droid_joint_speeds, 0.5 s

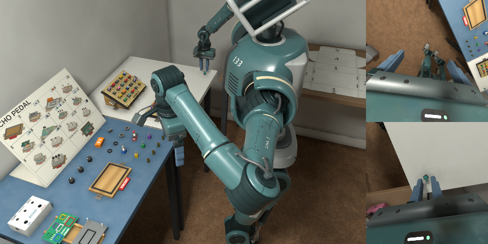R joints -7 103 -42 90 -71 41 -89, 269 -599 888, 1 0 -100, 97 -24 1, 21. L joints 126 83 -94 128 -66 112 -105, 292 337 1206, 0 0 -100, 43 -90 0, 110. Torso joints 489. Base. Camera 166 949 1817, 12 -75 -65, -99 -12 -4

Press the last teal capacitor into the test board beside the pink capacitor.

[-0.04, -0.09, 0.03, -0.05, -0.09, 0.00, 0.03, 0.81, 0.00, 0.00, 0.00, 0.00, 0.00, 0.00, 0.00, 0.00, 0.000, 0.000, 0.000, 0.000]
